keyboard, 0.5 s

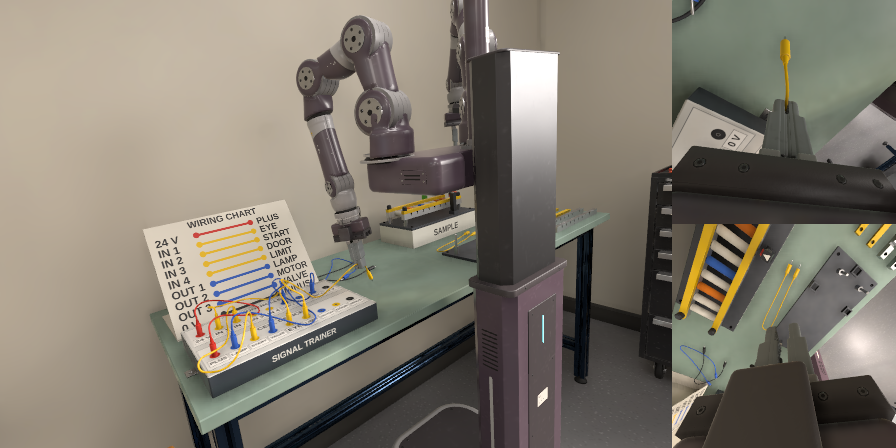R 462 61 1391, 0 100 1, 99 1 -17, 13. L 27 327 941, 14 99 -6, 87 -15 -47, 2. Base. Camera 1240, -3 22 98, 99 12 0

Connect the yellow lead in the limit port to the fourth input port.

L> d2 f24 w4 j1 x2
